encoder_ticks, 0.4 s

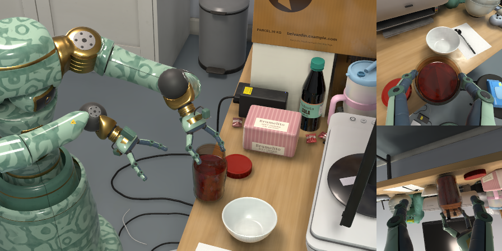R joints 98 6 -88 104 30 -67 -11, 459 176 826, 69 53 -49, -56 82 10, 83, tips 0 -50 96, 0 49 97. L joints 72 49 -32 106 43 -93 129, 545 270 874, 71 12 -69, 17 -99 0, 57, tips 0 32 97, 0 -35 99. Torso joints 163. Camera 1425 -287 1762, -68 39 -61, 50 87 0
3163,2113,1049,3237,2385,1289,1920,83,0,-50,96,0,49,97,2873,2609,1687,3250,2535,987,3516,57,0,32,97,0,-35,99,163

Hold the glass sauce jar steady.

3101,2091,1018,3147,2157,1450,1927,83,0,-49,96,0,49,97,2867,2619,1677,3256,2538,1000,3526,42,0,-5,83,0,20,65,163
